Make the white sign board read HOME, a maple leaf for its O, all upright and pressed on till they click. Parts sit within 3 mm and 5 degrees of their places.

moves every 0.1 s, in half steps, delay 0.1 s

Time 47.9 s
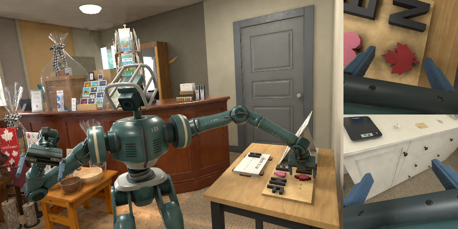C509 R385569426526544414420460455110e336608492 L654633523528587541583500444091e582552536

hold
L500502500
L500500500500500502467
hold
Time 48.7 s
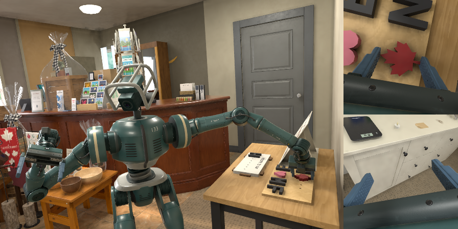C509 R385569426526544414420460456110e336608492 L654635523527587541583501444072e582554536

hold
hold
L500484500
L500466502500502500500
L496450509500512500500
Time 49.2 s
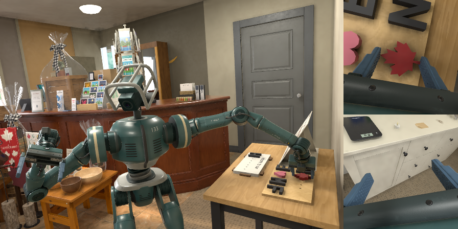C509 R386569426526544414420460456110e336608492 L654631523528587541582500443072e582551537

L490446518500524502500
L486460530499542504500e483432564
L481478541501554504500e476432569
L478488549499562504500e471438580
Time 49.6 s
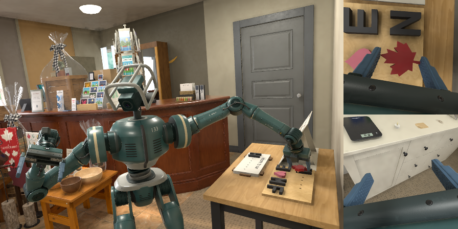C509 R386569426526544414420460456110e336608492 L651623529537587532563502422072e578537550

L475492550499566504500
L473494552499568506500
L473494552499568506500
L473496552499568504500
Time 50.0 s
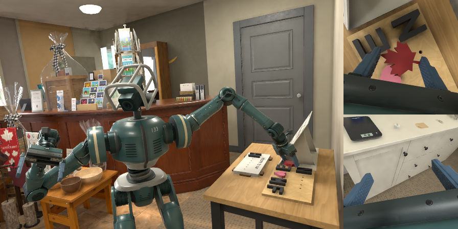C509 R385569426526544414420460455110e336608492 L646621541545589509517502401072e571528569

L473496552499568504500
L473494552499568504500
L471496551497568504500
L471496551498568502500
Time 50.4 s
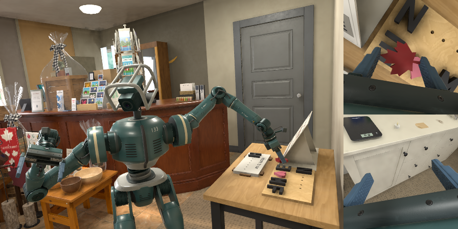C509 R386569426526544414420460455110e336608492 L640620553542590486467501406072e562531592

L470498549500570502500
L469498551500570502500
L469500553498570502500
L469500553496572499500
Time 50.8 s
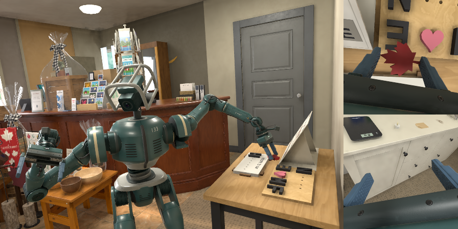C509 R385569426526544414420460455110e336608492 L633620564528590467425499434072e553544610

L468500555496570499500
L468502557496570499500
L468502559496570499500
L468502559496570499500
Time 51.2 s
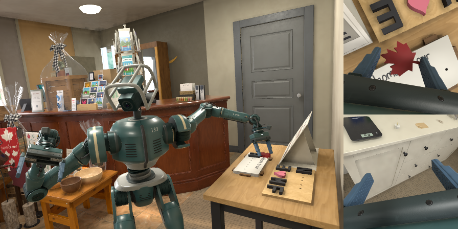C509 R385569426526544414420460455110e336608492 L626620577508589454402498480072e550556616

L466504558498570500500
L466504558498568500500
L467504561496568499500
L470510557496562499500
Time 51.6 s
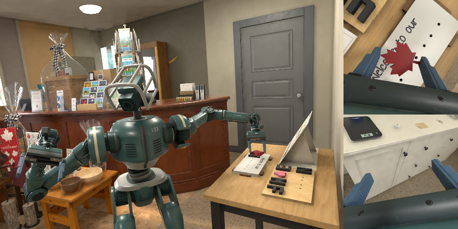C509 R385569426526544414420460455110e336608492 L618621590485587454405499530072e553562615

L474520548498552500500
L483530531500534500500
L493534515500516500500
L499524506500506500500
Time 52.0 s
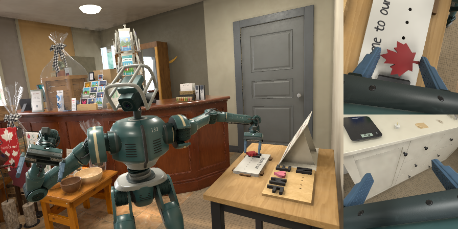C509 R386569426526544414420460455110e336608492 L615627597473587458416500554072e557565613

hold
hold
hold
L500504500500500498500
L500510498
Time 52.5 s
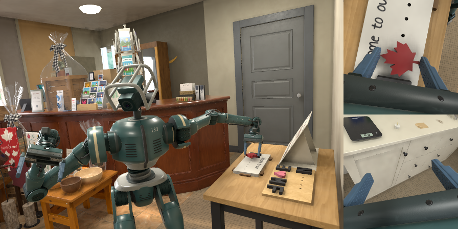C509 R385569426526544414420460456110e336608492 L615628597473587458417500555072e557566613

L500512498
L500510498
L500508500
L500508500
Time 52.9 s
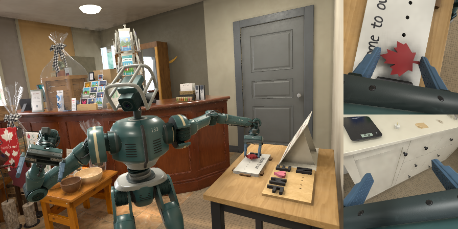C509 R386569426526544414420460455110e336608492 L615631597473587458417501555072e557567613

L500508500
L500508500
hold
L500502500
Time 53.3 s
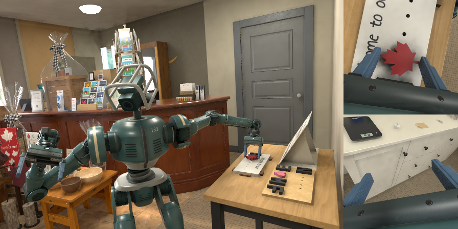C509 R385569426526544414420460455110e336608492 L615632597473587458417501555072e557567612

hold
hold
L500506500
L500512500
L500514500
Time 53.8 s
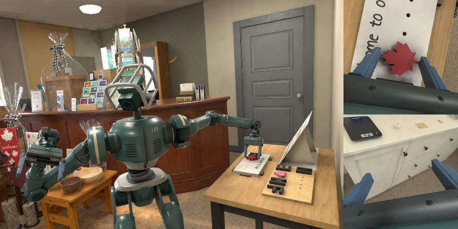C509 R385569426526544414420460455110e336608492 L615633597473587458417501555072e557567612

L500512500
hold
hold
L500504500
L500496500
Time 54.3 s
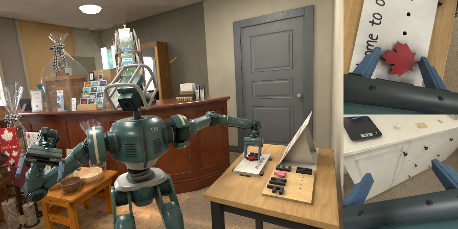C509 R385569426526544414420460455110e336608492 L615634597473587458417501555072e557568612

L500494500
L500492500
hold
hold
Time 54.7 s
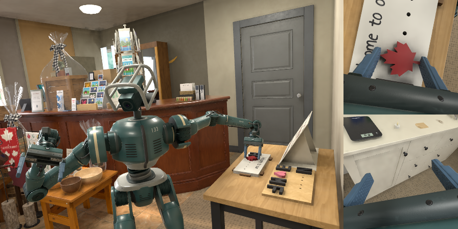C509 R386569426526544414420460455110e336608492 L615633597473587459417500555072e557567612

hold
L500500500
L500502500500500500514
L500502500500500500507
hold
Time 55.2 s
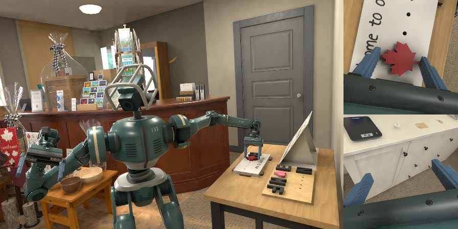C509 R385569426526544414420460456110e336608492 L615633597473587459417501555082e557567612

hold
hold
hold
L500488500
L500472500
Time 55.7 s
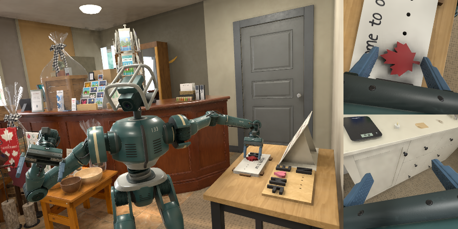C509 R386569426526544414420460455110e336608492 L615633597473587459417501555079e557567612

L498456498
L497444493500500500492
L489444483e481478512
L480452476
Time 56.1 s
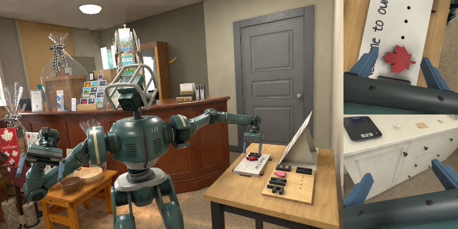C509 R386569426526544414420460456110e336608492 L614623596474587459417501555073e555562614

L481466474
L486478477
L493488486
hold
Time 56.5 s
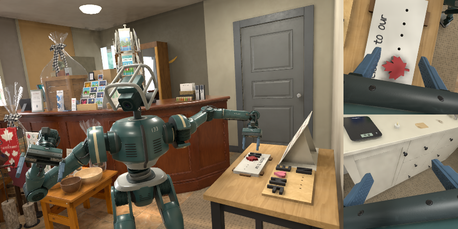C509 R385569426526544414420460456110e336608492 L611616591474587459417501555071e551559616

hold
hold
hold
L503498496502500500500
L506494491504500499500
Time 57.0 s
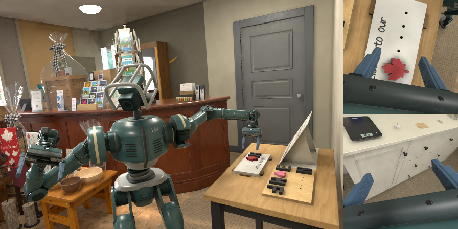C509 R385569426526544414420460455110e336608492 L611616590473587459417500555071e551559616

L511488484506500499500
L515484478511502498500
L519482469513502497500
L522478462515502497500
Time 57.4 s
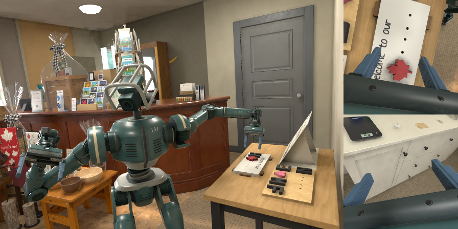C509 R386569426526544414420460456110e336608492 L613613587474590465417498556071e553557614

L524476454517502495500e525486477
L526476444518502493500
L526476434520504492500
L525478426520504492500
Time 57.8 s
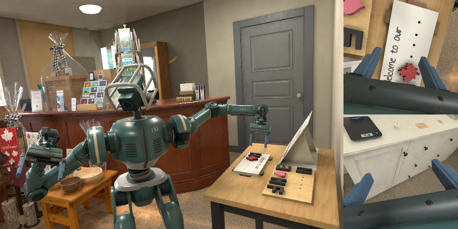C509 R385569426526544414420460456110e336608492 L619608576477595477418494556071e558553609

L521482417520502490500
L519488408520500490500
L514494401519502488500
L507500393515502487500e537498448
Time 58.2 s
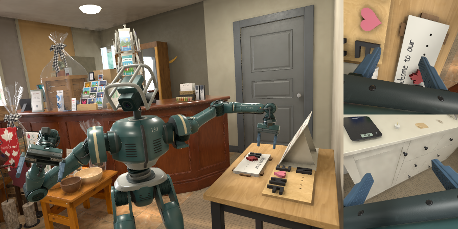C509 R385569426526544414420460456110e336608492 L623604554485599495418491557071e569550597

L500504390513500486500e536502446
L492512388511498486500e536512446
L487518385507496485500e533522448
L480524388501494486500e531528449
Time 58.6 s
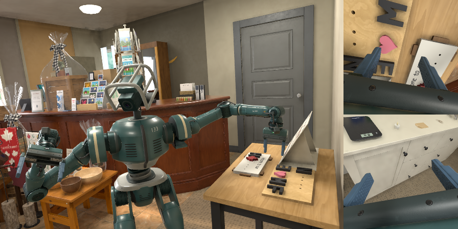C509 R385569426526544414420460456110e336608492 L622606529496600503417495555071e576553585

L471528392497492487500e525534456
L466530397494490489500e523542458
L462532405490486490500e521550459
L463532413486480491500e513552468
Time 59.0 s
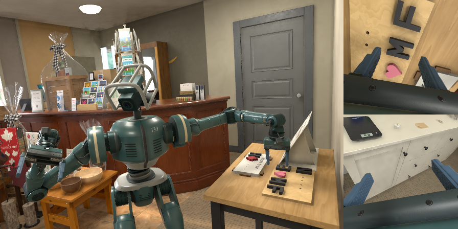C509 R385569426526544414420460456110e336608492 L615613507505600500413504548071e582562575

L463530423483476494500
Re500498500 L467528434480474496500e506558483
L470524445478470498500e500560490
L475522460478464500500e493564503
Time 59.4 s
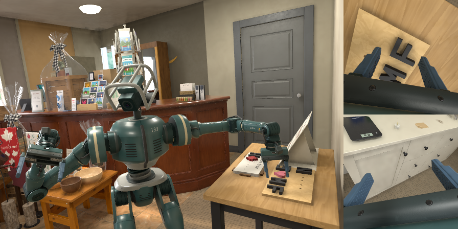C509 R386569426526544414420460455110e336608492 L608619492509599487405513529071e583575571

L485516472475460501500e490562508
L493512484475458501500e487558514
L501508496477456503500e482558519
L509504508477454503500e479552524
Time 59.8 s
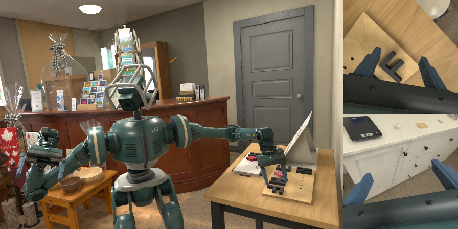C509 R385569426526544414420460455110e336608492 L606622488515595473401514496071e580588574

L516504520479454502500e476546530
L523502529482452500500e475540532
L527498536482452500500e472536535
L528496542482456500500e472530537
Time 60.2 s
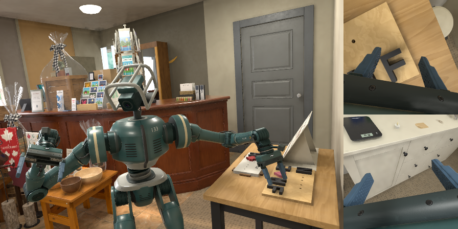C509 R385569426526544414420460455110e336608492 L610622494525590465409509460071e574597581

L529494549484458499500e472524537
L528492551486460497500e473520533
L526490550488462498500e475514532
L525490548490466498500e478510528
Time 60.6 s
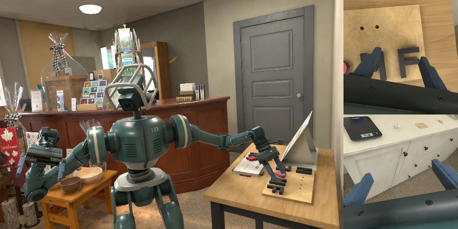C509 R385569426526544414420460455110e336608492 L616620505536586464425504433071e568602589

L523492546491470496500e478508526
L518492540493474496500e481504523
L514492533495480497500e486502518
L511492527496484497500e489502514
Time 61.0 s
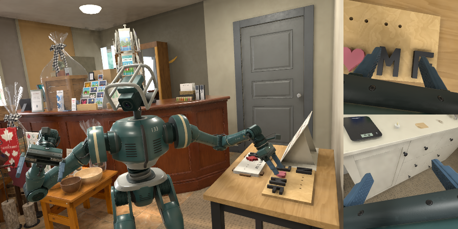C509 R385569426526544414420460456110e336608492 L620618513544583466439501421071e565603593

L509496518496490499500e492502509
L504498509498494500500
L502500502
L500500500
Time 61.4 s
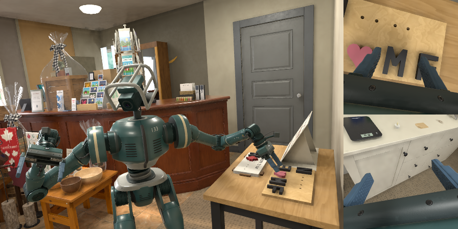C509 R385569426526544414420460456110e336608492 L622617516547582468444500417071e563604595

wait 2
L500508500
L500516502
L499526504
L499534504
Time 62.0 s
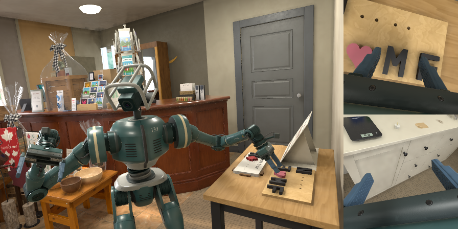C509 R385569426526544414420460455110e336608492 L622619516547582468444500417071e563604595

L501544504
L501548504500502498500
L500546502
L500538502
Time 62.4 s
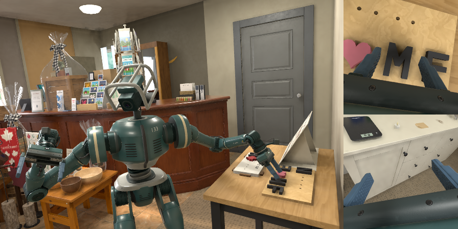C509 R386569426526544414420460455110e336608492 L622629517548582468444500417071e559608597

L500528500
L500520500
hold
hold
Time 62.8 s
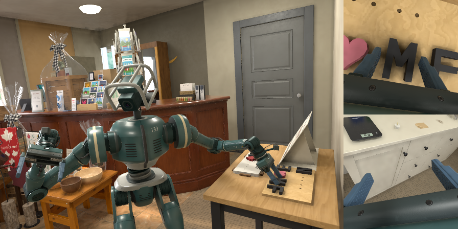C509 R385569426526544414420460455110e336608492 L622635517548582468443501417071e557609597

L500500500
L500500500500500500467
hold
hold
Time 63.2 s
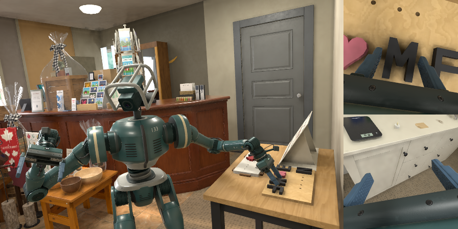C509 R385569426526544414420460455110e336608492 L622635517548582468443501417064e557609597

hold
hold
hold
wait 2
L500484500
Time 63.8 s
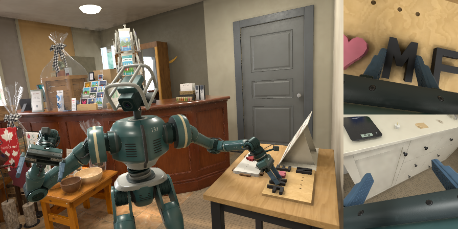C509 R385569426526544414420460456110e336608492 L622635517548582468444501417052e557609597

L500468502
L498452510
L495446524
L487458554
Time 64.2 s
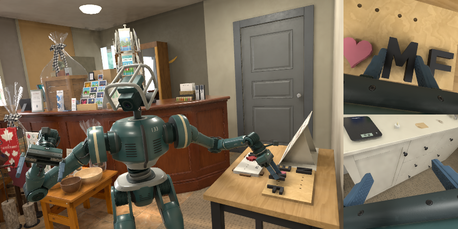C509 R386569426526544414420460456110e336608492 L622627519548582468443500418052e558608597

L478478585500498502500
L477492601
L477498601
L475500601e424510544
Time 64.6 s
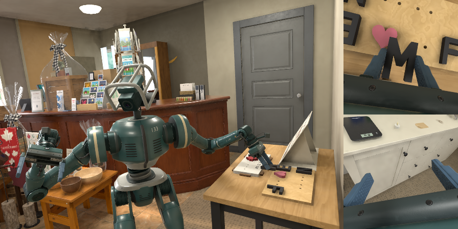C509 R386569426526544414420460455110e336608492 L617623540547582468444500417052e544612606

L475498603
L477498603500498500500
L477500601e431526506
L475500601e439528500
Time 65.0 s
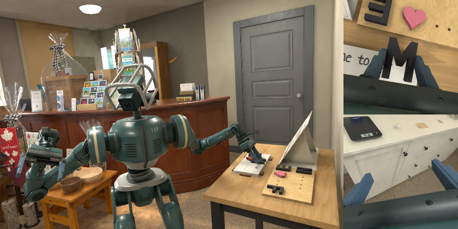C509 R385569426526544414420460456110e336608492 L611622562548582468445500417052e528615612

L476502597e443512507
L478510585e449502510
L484522566
L492532537
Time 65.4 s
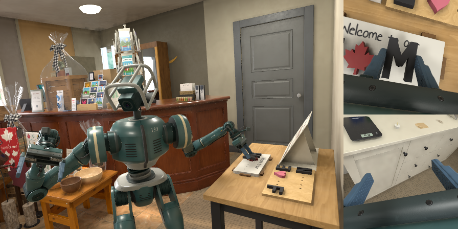C509 R385569426526544414420460456110e336608492 L607624580548582468444500417052e517617614

L497532514
L500520502
hold
hold
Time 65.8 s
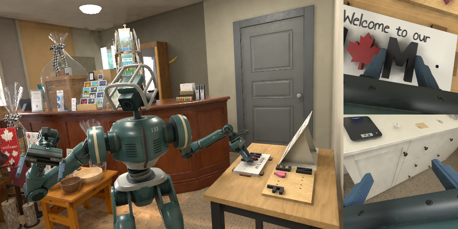C509 R385569426526544414420460455110e336608492 L607629582548582468445500417052e514618613

hold
L503502496
L506504493502502500500
L505508495
L502510498
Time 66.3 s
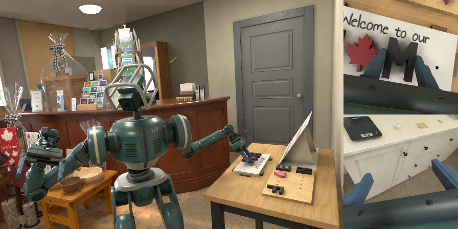C509 R386569426526544414420460455110e336608492 L607630581547582468444500417052e515618613

L500512500
L500510500
L500508502
L500508502
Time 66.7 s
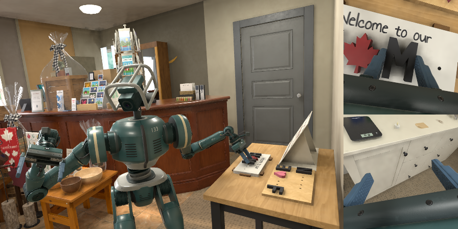C509 R385569426526544414420460455110e336608492 L608632582547582469444500417052e514619612

L500506500
hold
hold
L500506500
L500512500
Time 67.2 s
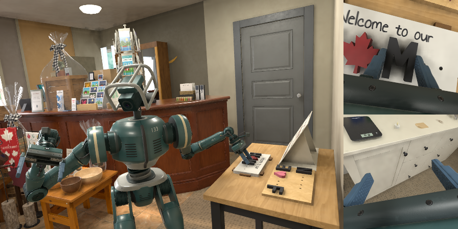C509 R385569426526544414420460456110e336608492 L608633582547582469444500417052e514619612

L500514500
L500514500
L500514500500500500500
L500512500
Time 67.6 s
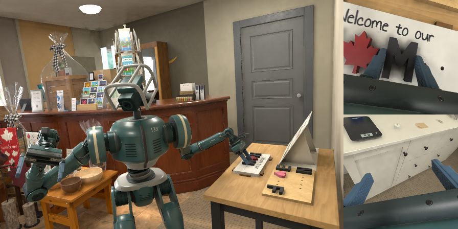C509 R385569426526544414420460455110e336608492 L608634582548582468444501417052e513620611

L500504500
L500498500
L500494498
L500492500
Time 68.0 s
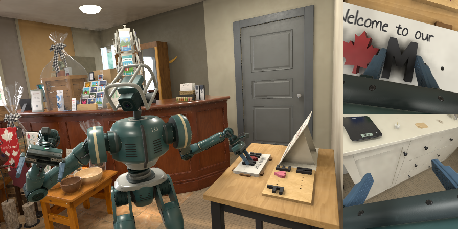C509 R386569426526544414420460455110e336608492 L608634582548582468444501417052e513620612

hold
hold
hold
L500500500
L500504500500500500514
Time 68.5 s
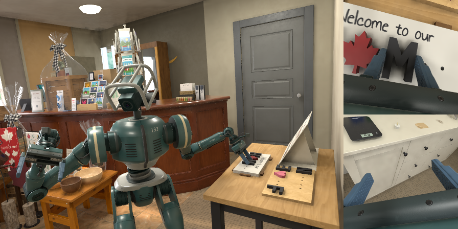C509 R386569426526544414420460456110e336608492 L608633582547582468444500417052e514619612

L498502500500500500504
L498502500
hold
hold
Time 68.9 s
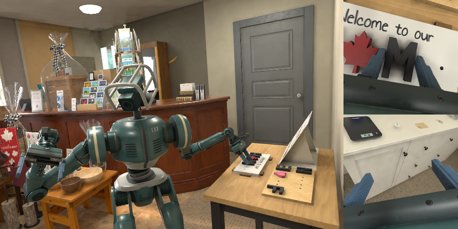C509 R385569426526544414420460456110e336608492 L607633582548582468444500417056e513620612

L500500500
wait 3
L500484500
L502466498500498500534
L511450494500490500500
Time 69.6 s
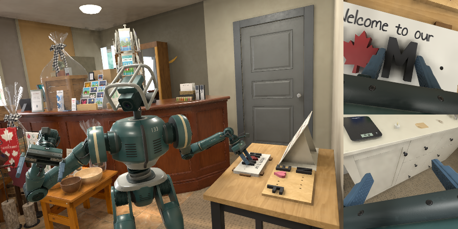C509 R386569426526544414420460455110e336608492 L608631581548582468444500417056e515618613

L523446488500476500500e542490503
L542462476500458498490e557498489
L556484466500440498500
L563496462502434500500
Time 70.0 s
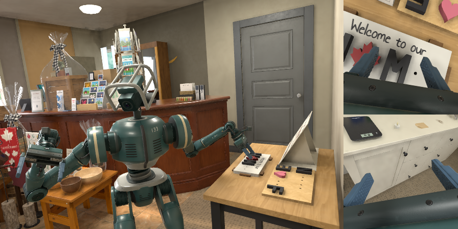C509 R385569426526544414420460455110e336608492 L614622578554582480465500406077e526617611

L563502462500432500500
L561504461500432498500
L559502463500432498500e598458471
L559500463500432498500e602428480
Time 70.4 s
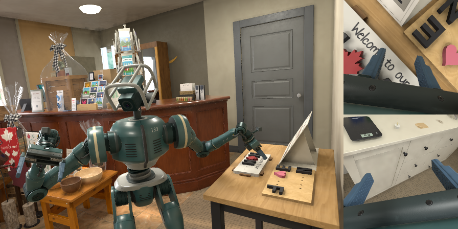C509 R386569426526544414420460455110e336608492 L627623569557582509515501401055e547613604

L556502465500432498534e604416468
L555502462500432498500e602414451
L553504462500432498500e595418434
L546508466500440500500e578432428
